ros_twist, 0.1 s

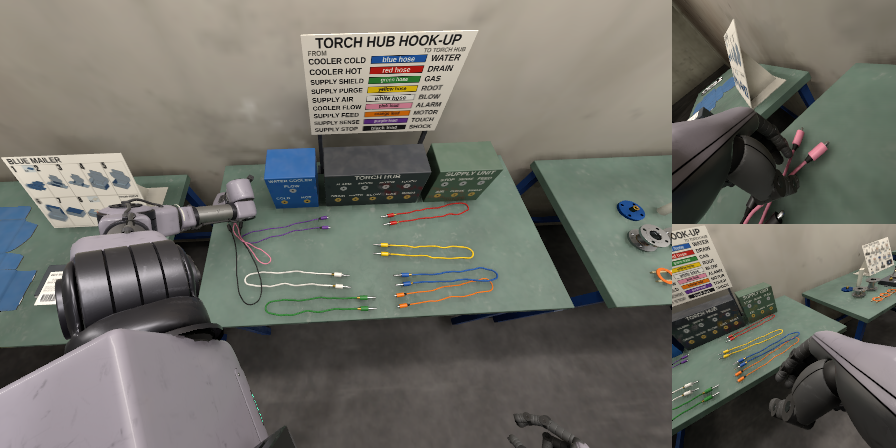R 421 -244 278, -29 63 -72, 95 27 -14, 22, tips 15 28 124, 22 66 125, 5 66 125, -11 40 66, -27 38 60. L 119 708 35, 3 7 -100, 73 -69 -2, 23, tips 15 -28 124, 22 -66 125, 5 -66 125, -11 -40 66, -27 -38 59. Base. Head 58 62. Camera 194 54 876, 25 40 -88, 85 -53 0

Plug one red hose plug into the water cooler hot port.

right_twist: {linear: {x: 0.000, y: 0.000, z: 0.000}, angular: {x: 0.00, y: 0.00, z: 0.00}}
right_gripper: {position: 0.022}
right_thumb: {thumb_x: 0.000, thumb_y: 0.000, thumb_z: 0.000}
right_index: {index_x: 0.000, index_y: 0.000, index_z: 0.000}
right_middle: {middle_x: 0.000, middle_y: 0.000, middle_z: 0.000}
right_ring: {ring_x: 0.000, ring_y: 0.000, ring_z: 0.000}
right_little: {little_x: 0.000, little_y: 0.000, little_z: 0.000}
left_twist: {linear: {x: 0.033, y: 0.071, z: 0.039}, angular: {x: 0.00, y: 0.00, z: 0.00}}
left_gripper: {position: 0.023}
left_thumb: {thumb_x: 0.000, thumb_y: 0.000, thumb_z: 0.000}
left_index: {index_x: 0.000, index_y: 0.000, index_z: 0.000}
left_middle: {middle_x: 0.000, middle_y: 0.000, middle_z: 0.000}
left_ring: {ring_x: 0.000, ring_y: 0.000, ring_z: 0.000}
left_little: {little_x: 0.000, little_y: 0.000, little_z: 0.000}
cmd_vel: {linear: {x: 0.000, y: 0.000}, angular: {z: 0.00}}
head: {pan: 0.00, tilt: 0.00}
